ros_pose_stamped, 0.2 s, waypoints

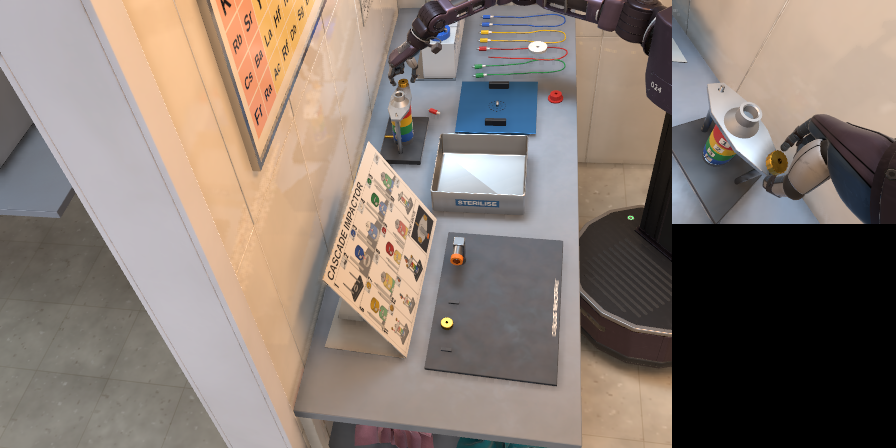R 539 -528 913, 0 0 -100, 92 -39 0, 25, tips 14 14 104, 13 65 105, 5 37 58, -8 35 50, -18 34 45. Base. Camera 1312 931 2142, -22 -65 -73, -87 46 -15
pose: {position: {x: 0.5394, y: -0.5277, z: 0.9131}, orientation: {x: -0.832, y: -0.554, z: -0.001, w: 0.001}}
gripper: {position: 0.0246}
thumb: {thumb_x: 0.0143, thumb_y: 0.0138, thumb_z: 0.1041}
index: {index_x: 0.0130, index_y: 0.0649, index_z: 0.1055}
middle: {middle_x: 0.0053, middle_y: 0.0372, middle_z: 0.0576}
ring: {ring_x: -0.0084, ring_y: 0.0351, ring_z: 0.0503}
little: {little_x: -0.0185, little_y: 0.0336, little_z: 0.0454}
base: {forward: 0.0000, left: 0.0000, turn_left: 0.000}

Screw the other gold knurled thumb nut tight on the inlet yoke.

pose: {position: {x: 0.5393, y: -0.5274, z: 0.9269}, orientation: {x: -0.838, y: -0.545, z: -0.001, w: 0.000}}
gripper: {position: 0.0238}
thumb: {thumb_x: 0.0134, thumb_y: 0.0143, thumb_z: 0.1041}
index: {index_x: 0.0132, index_y: 0.0636, index_z: 0.1054}
middle: {middle_x: 0.0053, middle_y: 0.0366, middle_z: 0.0616}
ring: {ring_x: -0.0084, ring_y: 0.0341, ring_z: 0.0540}
little: {little_x: -0.0175, little_y: 0.0325, little_z: 0.0492}
base: {forward: -0.0001, left: 0.0000, turn_left: 0.000}
